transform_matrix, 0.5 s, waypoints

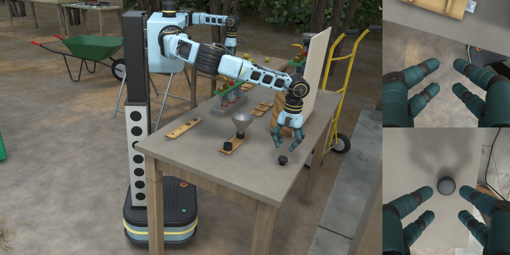R 499 -519 929, 0 0 -100, 83 -56 0, 31, tips 18 -24 131, 19 24 131, -19 24 131, -19 -24 131. L 402 360 1010, 0 0 -100, -32 -95 0, 16, tips 18 16 131, 19 -16 131, -19 -16 131, -19 16 131. Base. Camera 117 -1476 1481, 3 89 -46, 100 -2 3
right matrix: 0.556 0.831 0.000 0.499 0.831 -0.556 0.004 -0.519 0.004 -0.002 -1.000 0.929; gripper: 0.031; thumb: 0.018 -0.024 0.131; index: 0.019 0.024 0.131; middle: -0.019 0.024 0.131; ring: -0.019 -0.024 0.131
left matrix: 0.948 -0.317 -0.002 0.402 -0.317 -0.948 -0.003 0.360 -0.001 0.003 -1.000 1.010; gripper: 0.016; thumb: 0.018 0.016 0.131; index: 0.019 -0.016 0.131; middle: -0.019 -0.016 0.131; ring: -0.019 0.016 0.131
base: 0.000 0.000 0.000

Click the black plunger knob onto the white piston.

right matrix: 0.556 0.831 0.000 0.500 0.831 -0.556 0.004 -0.518 0.004 -0.002 -1.000 0.895; thumb: 0.018 -0.023 0.131
left index: 0.019 -0.015 0.131; middle: -0.019 -0.017 0.131
